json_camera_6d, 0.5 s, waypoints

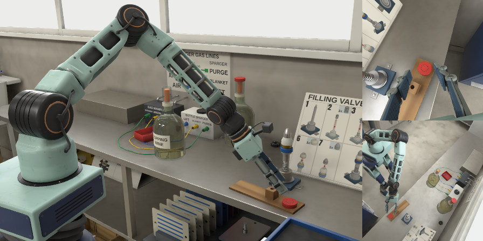R 293 183 1138, 63 76 15, -15 31 -94, 58. Camera 1445, -4 -95 -31
{"arm": {"position": [0.293, 0.183, 1.138], "rotation": [0.758, -0.571, -0.315, -0.155, 0.311, -0.938], "gripper": 0.058}}

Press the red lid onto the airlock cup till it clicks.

{"arm": {"position": [0.308, 0.196, 1.138], "rotation": [0.748, -0.574, -0.333, -0.181, 0.307, -0.934], "gripper": 0.058}}
